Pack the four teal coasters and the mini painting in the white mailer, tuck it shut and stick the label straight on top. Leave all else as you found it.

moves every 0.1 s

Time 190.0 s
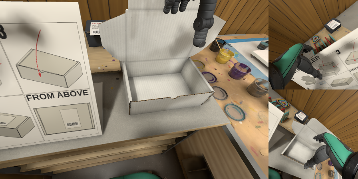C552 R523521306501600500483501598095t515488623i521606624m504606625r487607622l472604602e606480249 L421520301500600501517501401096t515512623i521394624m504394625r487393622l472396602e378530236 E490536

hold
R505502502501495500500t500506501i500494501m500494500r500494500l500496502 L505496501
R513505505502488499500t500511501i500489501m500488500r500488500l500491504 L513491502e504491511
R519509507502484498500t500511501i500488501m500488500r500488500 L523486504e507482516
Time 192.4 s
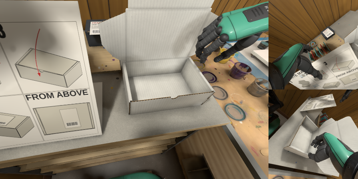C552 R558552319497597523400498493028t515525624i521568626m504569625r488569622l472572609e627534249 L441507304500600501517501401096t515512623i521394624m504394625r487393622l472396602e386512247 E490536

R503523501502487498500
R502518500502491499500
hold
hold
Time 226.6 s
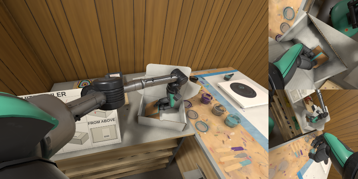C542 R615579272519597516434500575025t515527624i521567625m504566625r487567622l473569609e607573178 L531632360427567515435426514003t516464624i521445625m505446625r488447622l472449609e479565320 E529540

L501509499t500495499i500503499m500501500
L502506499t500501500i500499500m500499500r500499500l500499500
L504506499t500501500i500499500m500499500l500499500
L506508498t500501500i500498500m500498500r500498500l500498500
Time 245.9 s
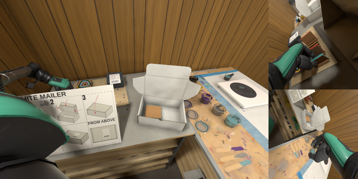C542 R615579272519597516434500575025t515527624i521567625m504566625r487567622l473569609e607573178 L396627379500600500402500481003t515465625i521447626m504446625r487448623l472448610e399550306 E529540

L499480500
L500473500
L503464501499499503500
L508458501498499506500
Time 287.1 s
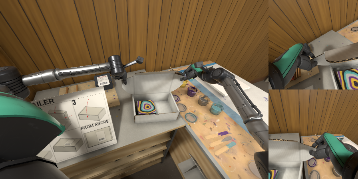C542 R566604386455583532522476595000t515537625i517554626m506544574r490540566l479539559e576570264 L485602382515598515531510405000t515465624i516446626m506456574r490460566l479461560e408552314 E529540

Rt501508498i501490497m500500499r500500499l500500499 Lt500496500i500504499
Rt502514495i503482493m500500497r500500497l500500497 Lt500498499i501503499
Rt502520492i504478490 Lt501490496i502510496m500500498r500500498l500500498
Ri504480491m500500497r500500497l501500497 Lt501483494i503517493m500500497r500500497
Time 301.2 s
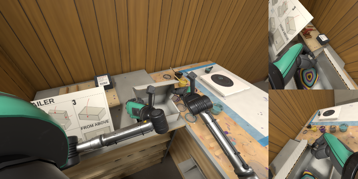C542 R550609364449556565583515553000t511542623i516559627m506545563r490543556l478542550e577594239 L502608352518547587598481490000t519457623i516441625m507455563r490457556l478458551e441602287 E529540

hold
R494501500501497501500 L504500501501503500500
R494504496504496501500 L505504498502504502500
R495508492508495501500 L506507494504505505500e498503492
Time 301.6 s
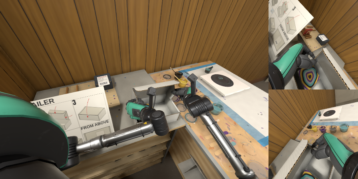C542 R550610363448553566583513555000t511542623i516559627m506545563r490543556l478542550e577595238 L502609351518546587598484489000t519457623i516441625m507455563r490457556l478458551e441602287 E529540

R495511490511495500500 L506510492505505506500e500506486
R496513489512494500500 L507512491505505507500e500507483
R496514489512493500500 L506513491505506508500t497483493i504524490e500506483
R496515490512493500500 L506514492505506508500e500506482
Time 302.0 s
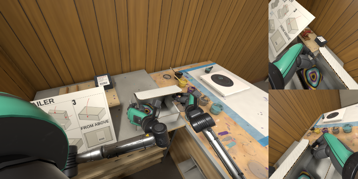C542 R551614359444543571580503561000t511541623i516559628m506545563r490543556l478542550e577599229 L503613348516541590599496484000t518458623i516441625m507455563r490457556l478458551e441605281 E529540

R495515491513494500500t499520490 L505515493505506508500e500505482
R495516492513494501500 L505515493505505507500e500505483
R495515493512494500500 L505514494505505507500e499503486
R495514494510494500500 L505513496504505506500e499502490
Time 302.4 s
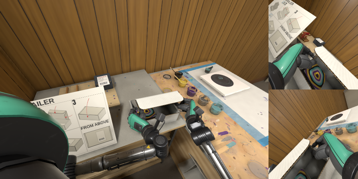C542 R552619356441530575576492564000t511541623i516559628m506545563r490543556l478542550e572603222 L504619345515536592598508481000t517458624i516441625m507455563r490457556l478458551e441607274 E529540

R494509497506495500500 L504509498502505504500e498501494
R493504499
hold
hold
Rt499511496i502484495 L502501500t497483492
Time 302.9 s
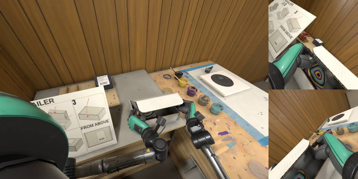C542 R551621356439527575575490565000t510541623i516559627m506545563r490543556l478542550e570604221 L504620344515535593597510480000t517458624i516440625m507455563r490457556l478458551e441607272 E529540

Rt500501500i500499500 L500501500e497500493
Rt500499500i500501500 L499501500e497501490
Rt500499499i500501500 L499500500e497501490
Rt499499499i500500499 L498501499e496501491
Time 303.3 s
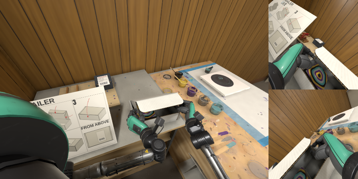C542 R550621355439527574575490566001t512537624i516562628m506545563r490543556l478542550e571604221 L503620344516535592597510479000t516458623i516442625m507455562r490457556l478458551e441607269 E529540

Rt498499499i500501499 L498500499e497501491
Rt500491500i499510498m500500502r500498503l500499503 L498500499e497501491
Rt502483501i499515496m500499507r500497504 L498500500e498500491
Rt503484501i499517495m500500505r500498506l501498506 L499501499
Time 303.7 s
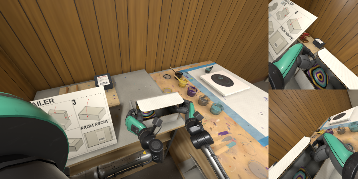C542 R550621355438528573574490566014t512528624i515570626m506544566r490541559l478541553e571604221 L501620343517535592597510479000t515458623i516443625m507455562r490457556l478458551e440608265 E529540

Rt503494501i500510496m500500502l501499503
Rt501501500i500503498m500499505
Rt501503500i500496500m500499505r500500502l500500502
Ri500492502m500500504r500500502l500500503
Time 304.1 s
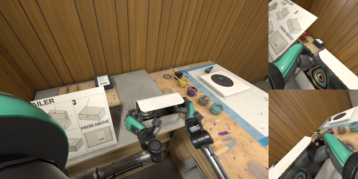C542 R550621355438527573574490567023t515523624i515579623m506543572r490540563l478540556e571604221 L501620343517535592597510478000t515458623i516444625m507455562r490457556l478458551e439608264 E529540

Ri500491502r500500502l500500502
Ri501491502m500500501r500500502l500500502
Ri501492501
Ri501492500
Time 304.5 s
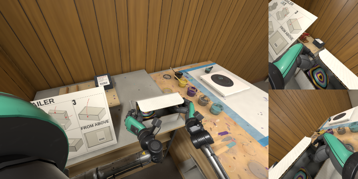C542 R550621356438527573574490566019t515523624i515573626m506543574r490540566l478539559e571604221 L501620343517535592597510478000t515458623i516444625m507455562r490457556l478458551e439608264 E529540

hold
hold
Ri500495499
hold
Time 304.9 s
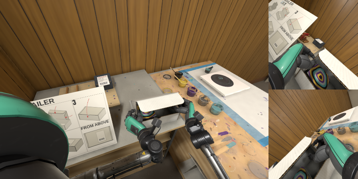C542 R550621356438527573574490566018t515523624i515570626m506543574r490540566l478539560e571604221 L501620343517535592597510478000t515458623i516444625m507455562r490457556l478458551e439608264 E529540

R502499498
R507496494
R515492490
R525489488
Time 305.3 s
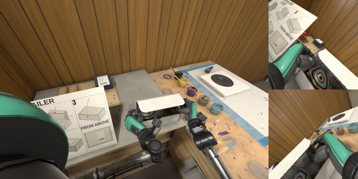C542 R553619353438527573574490566017t515523624i515569625m506543574r490540566l478539560e575603219 L501620343517535592597510478000t515458623i516444625m507455562r490457556l478458551e439608264 E529540

R533490490
R535493495i500502500
R530495496502499498500i500503500
R520495491504496494500i500503500
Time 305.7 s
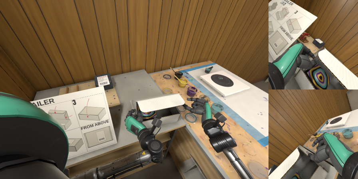C542 R566616350438527573574488567017t515523624i515568625m506543574r490540566l478539560e585599216 L501620343517535592597510478000t515458623i516444625m507455562r490457556l478458551e439608264 E529540

R510494485507493490500
R503492484508492488500
R500492484509491487500
R497490484509490486500
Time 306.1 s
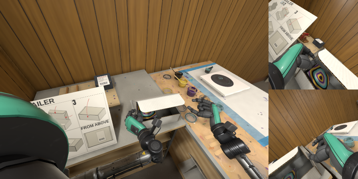C542 R569613344435530569563470572018t515523624i515570625m506543574r490540566l478539560e591596211 L501620343517535592597510478000t515458623i516444625m507455562r490457556l478458551e439608264 E529540

R495490484509490486500
R494490484509491487500
R494490484509491487500
R492489485510491487500e504497492 Lt501482493
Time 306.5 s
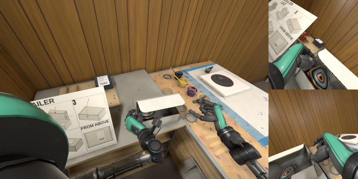C542 R566609337432535565545450574018t515523624i515570625m506543574r490540566l478539560e595593206 L501620343517535592597510478000t515458623i516444625m507455562r490457556l478458551e439608264 E529540

R490487486510491487500e503498493
R488487486510491487500
R485488487510491487500
R480488490510491487500
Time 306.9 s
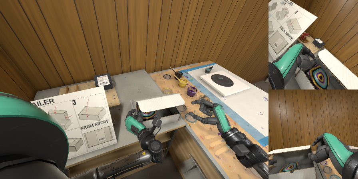C542 R561604331431539561524432570018t515523624i515570625m506543574r490540566l478539560e596592204 L501620343517535592597510478000t515458624i516444625m507455562r490457556l478458551e439608264 E529540

R477489493510491487500
R476491495510491487500
R475494497509490488500
R475496499509490488500
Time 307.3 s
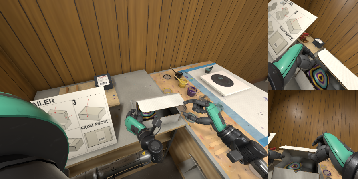C542 R551600329431543557501421561018t515523624i515570625m506543574r490540566l478539560e597591206 L501620343517535592597510478000t515458624i516444625m507455562r490457556l478458551e439608264 E529540

R476498500509490487500
R478499501509490487500
R479503505508490488500
R479508509507491490500
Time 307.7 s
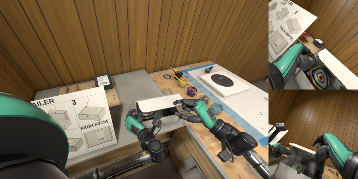C542 R542601329431549553478416549018t515523624i515570625m506543574r490540566l478539560e598591213 L501620343517535592597510478000t515458624i516444625m507455562r490457556l478458551e439608264 E529540

R480510511505494492500
R484510511
R488508509
R491507508500500500500
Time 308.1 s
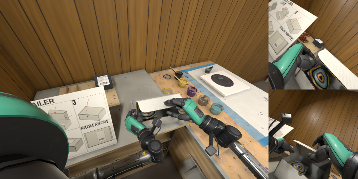C542 R535605333432551552469415544018t515523624i515570625m506543574r490540566l478539560e594592219 L501620343517535592597510478000t515458624i516444625m507455562r490457556l478458551e439608264 E529540

R493508506
R497512503499500499500
R500514499498500499500
R501513498498500499500
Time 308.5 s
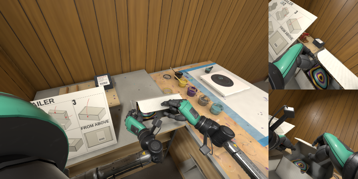C542 R533609335432553551468416544018t515523624i515570625m506543574r490540566l478539560e592593221 L501620343517535592597510478000t515458624i516444625m507455562r490457556l478458551e439608264 E529540

R501510499
R500505500499500499500
hold
hold
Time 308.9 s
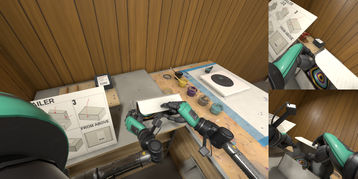C542 R533612334432554550468417546018t515523624i515571625m506543574r490540566l478539560e592593221 L501620343517535592597510478000t515458624i516444625m507455562r490457556l478458551e439608264 E529540

hold
Ri500498500
hold
R500501500i500497500
hold
R500501501
hold
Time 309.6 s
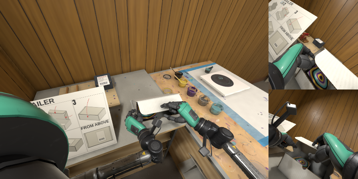C542 R533612334432554550468417546018t515523624i515571626m506543574r490540566l478539560e592593221 L501620343517535592597510478000t515458624i516444625m507455562r490457556l478458551e439608264 E529540

hold
Ri500497500 Lt501485494i503517493
Lt500494498i501507498
Lt500501500i500499500
Lt500501500
L500500501t500502500i500499500
Ri499497499 Lt500502500i500498500
Lt500506500i499495500m500500501r500500501l500500501
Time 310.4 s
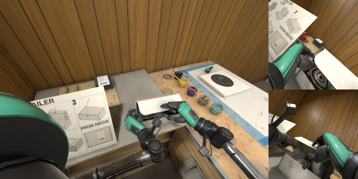C542 R533612334432554550467417546018t515523624i515570626m506543574r490540566l478539560e592593221 L501620343518536592597510477000t515461624i516441625m507455562r490457556l478458551e439608264 E529540

Lt500513500i499487500m500501505r500500503l500502504
Ri500498499 Lt500513500m500501504r500501503l500501503
Lt500510500i500494500m499501507r500502506l501501505
Lm499500506r500501504
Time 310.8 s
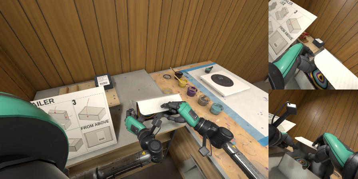C542 R533612334432554550467417546018t515523624i514570625m506543574r490540566l478539560e592593221 L501620343518536592597510477017t515475624i515429625m507457568r490459560l478460555e439608264 E529540

Lm500500506r500500504l500500503
Ri501498500 Lm500500502r500500502l500500502
Lm500500502r500500502
hold
Ri500499500 Lr500501501l501501501
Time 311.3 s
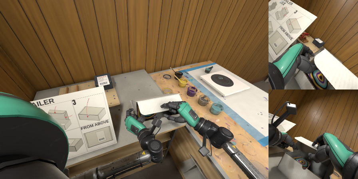C542 R533612334432554550467417546018t515523624i515570625m506543574r490540566l478539560e592593221 L501620343518536592597510477019t515477624i515429625m506457574r490459565l479461559e439608264 E529540

Lr500501501
L500500499
L501499495
L502497489e503501488
L502496483e504502479
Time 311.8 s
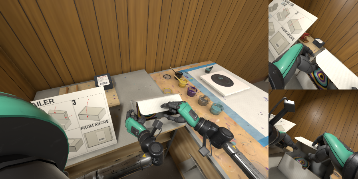C542 R533612334432554550467417546018t515523624i515570625m506543574r490540566l478539560e592593221 L502620340518536592597510477019t515477624i515429625m506457574r490460566l479461560e439608262 E529540

L500495480e500501480
L493495482e493499486
L487495486e488497484
L480497489e485495479
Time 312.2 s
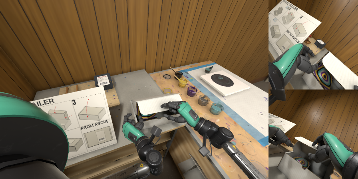C542 R533612334432554550468417546018t515523624i515570625m506543574r490540566l478539560e592593221 L498618333518536592597510477019t515477624i515429625m506457574r490460566l479461560e437607255 E529540

Ri499499500 L476497491499500501500t501504500i500497500e480493482
L476493498495503501500t501509500i500491500
R500501500500501500500 L479488509491507500500t500514500i500486500
R501503498500502500500i500499500 L483482522487508498500t500517500i500484500
